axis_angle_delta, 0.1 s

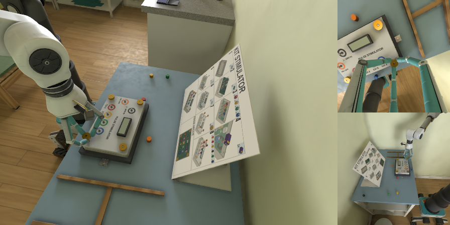R 369 -400 79, 0 0 -100, -82 -58 0, 18, tips 0 -13 198, 13 8 199, -15 9 199. Base. Camera 627 -631 557, -4 62 -78, 98 16 8

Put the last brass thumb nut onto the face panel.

position: 0.0 -0.5 -0.1; rotation: -0.23 -0.20 0.95 0.7; gripper: 0.3; thumb: 0.0 1.4 -0.5; index: -1.9 -1.0 -0.8; middle: 2.0 -1.2 -0.9
base: 0.0 0.0 0.0
